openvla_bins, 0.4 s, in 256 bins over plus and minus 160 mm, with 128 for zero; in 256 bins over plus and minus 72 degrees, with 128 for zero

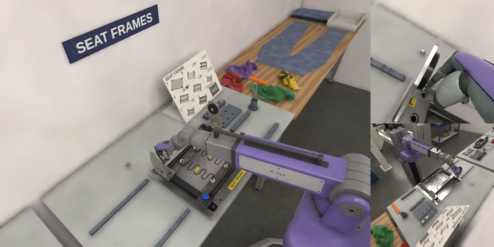R -109 176 1130, -11 84 53, -77 -41 48, 0, tips 16 41 121, 16 59 122, 6 34 75, -9 30 70, -18 31 61. Base. Camera 999, -4 -73 -68

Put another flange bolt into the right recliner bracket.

128 128 128 128 128 128 22 128 126 129 128 130 129 128 129 132 128 129 132 128 129 132 128 128 128
